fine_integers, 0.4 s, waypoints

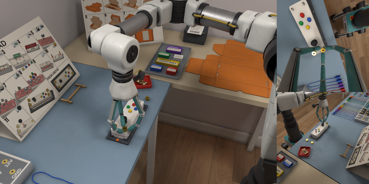R 472 41 853, 0 0 -100, -67 74 0, 20, tips 0 -16 199, 15 9 199, -14 9 199. Base. Camera 197 564 1470, 31 -72 -62, -92 -40 1
47238,4079,85302,11270,-29320,-28,2044,0,-1623,19933,1484,867,19914,-1397,867,19921,0,0,0

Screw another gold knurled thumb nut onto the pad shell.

47243,4099,85404,25756,-18021,-59,2405,0,-1783,19932,1615,893,19914,-1528,926,19920,-7,10,-1
